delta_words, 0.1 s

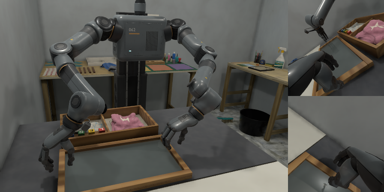R -263 480 592, 9 100 -3, -94 7 -32, 44, tips 17 16 124, 26 76 125, 6 77 125, -15 77 121. L 136 476 747, -10 99 4, 94 8 33, 44, tips 17 -16 124, 26 -77 124, 6 -77 125, -15 -77 121. Base. Camera 541, 1 36 93, 100 -4 0

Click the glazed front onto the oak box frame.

R right 0 tipaway 0 close 1t500500500i500499500m500500500r500500500 L right 0 tipaway 0 open 1t500500500i500500500m500499500r500500500
